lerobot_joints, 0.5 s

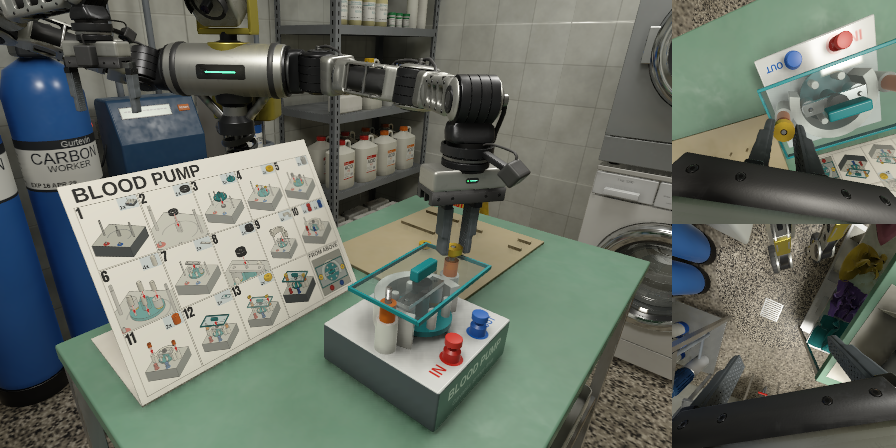R joints 122 52 -90 128 -59 97 -102, 296 -171 314, 0 0 -100, 0 100 0, 110. L joints 85 52 -79 45 83 -93 -167, 531 503 164, 1 0 -100, 35 -94 0, 25. Torso joints 478. Base. Camera 1110 396 440, -91 -11 -40, -12 99 1
{"right_j1.pos": 121.7, "right_j2.pos": 52.3, "right_j3.pos": -89.9, "right_j4.pos": 128.1, "right_j5.pos": -59.3, "right_j6.pos": 97.4, "right_j7.pos": -102.1, "right_grip.pos": 100, "left_j1.pos": 85.5, "left_j2.pos": 52.3, "left_j3.pos": -79.1, "left_j4.pos": 45.4, "left_j5.pos": 82.9, "left_j6.pos": -92.8, "left_j7.pos": -166.8, "left_grip.pos": 23, "t1.pos": 477.6, "forward.pos": 0.0, "left.pos": 0.0, "turn_left.pos": 0.0}

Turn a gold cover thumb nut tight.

{"right_j1.pos": 121.7, "right_j2.pos": 52.4, "right_j3.pos": -89.9, "right_j4.pos": 128.2, "right_j5.pos": -59.2, "right_j6.pos": 97.5, "right_j7.pos": -102.1, "right_grip.pos": 100, "left_j1.pos": 84.8, "left_j2.pos": 52.5, "left_j3.pos": -77.6, "left_j4.pos": 46.2, "left_j5.pos": 81.8, "left_j6.pos": -93.3, "left_j7.pos": -144.5, "left_grip.pos": 33, "t1.pos": 477.3, "forward.pos": 0.0, "left.pos": 0.0, "turn_left.pos": 0.0}
